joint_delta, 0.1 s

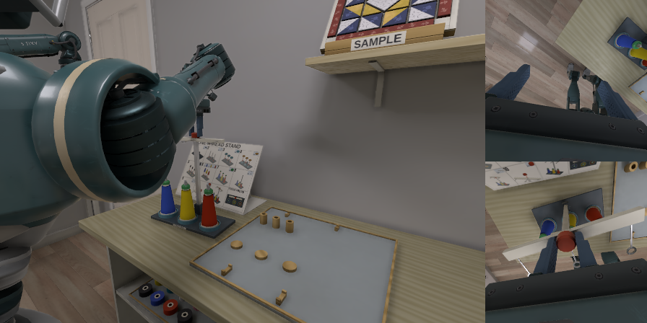R joints 116 7 -115 46 -57 93 56, 588 -89 1132, 0 1 -100, -36 -93 -1, 30. L joints 136 41 -118 72 -60 104 -154, 494 308 1231, 0 0 -100, 0 -100 0, 110. Torso joints 413. Base. Camera -224 -430 1217, 96 20 -22, 20 -98 -1

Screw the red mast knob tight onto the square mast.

R510497474505523487777470 L499500500499500500500500
